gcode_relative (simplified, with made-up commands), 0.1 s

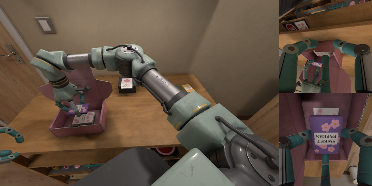R 555 27 115, 0 0 -100, -57 82 0, 66, tips 0 -39 146, 38 21 146, -35 20 146. L 442 228 151, 3 -42 -91, 28 87 -40, 38, tips 0 27 147, 23 -13 146, -23 -14 147. Base. Head -33 42. Camera 96 -44 530, 62 -41 -67, -55 -84 0

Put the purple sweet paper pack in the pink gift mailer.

T1 G91 G1 X0.4 Y0.2 Z-12.2 A0.0 B0.0 C-0.2 S50.8
T2 G91 G1 X0.0 Y0.3 Z-0.1 A0.0 B0.0 C0.0 S38.5
